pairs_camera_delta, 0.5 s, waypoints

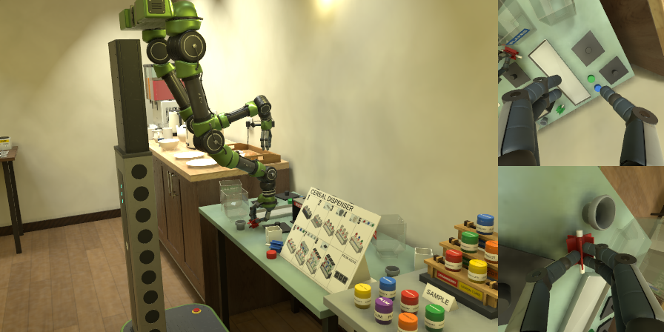R 34 248 2144, -43 76 49, -72 -62 32, 3, tips 0 -10 145, 12 10 146, -12 10 147. L 97 -104 2400, 4 98 22, 30 -22 93, 57, tips 0 38 146, 12 -37 147, -12 -37 147. Base. Camera 1494, -4 -98 -22

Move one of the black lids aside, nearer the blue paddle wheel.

R: position x=+25 y=-45 z=-24 rotation rx=-3.9 ry=+0.9 rz=-8.0 thumb thumb_x=+0 thumb_y=-1 thumb_z=+0 index index_x=+0 index_y=-1 index_z=+0 middle middle_x=+0 middle_y=+1 middle_z=+0 | L: position x=+0 y=+0 z=+0 grip=+1 thumb thumb_x=+0 thumb_y=+0 thumb_z=+1 index index_x=+0 index_y=+0 index_z=+0 middle middle_x=+0 middle_y=+0 middle_z=+0 | base forward=+0 left=+0 turn_left=+0.0
